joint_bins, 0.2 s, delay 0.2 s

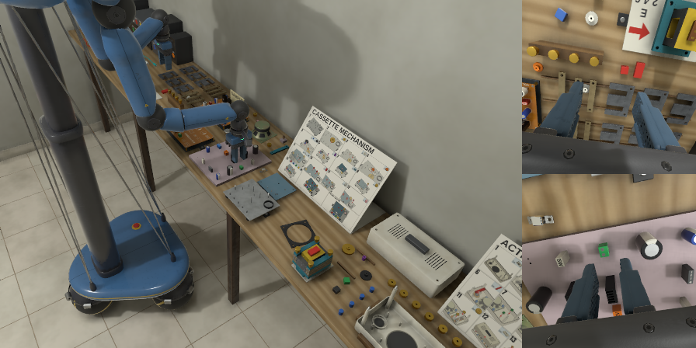R joints 13 2 87 0 -90 -104, 441 -295 54, 0 1 -100, -100 -2 0, 28. L joints 23 8 103 0 -111 -23, 446 369 181, 0 0 -100, 0 100 0, 60. Torso joints 845. Base. Camera -253 -1360 1068, 46 60 -65, 82 -58 4

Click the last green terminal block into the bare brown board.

129 129 123 128 132 127 75 128 128 128 128 128 128 162 128 128 128 128
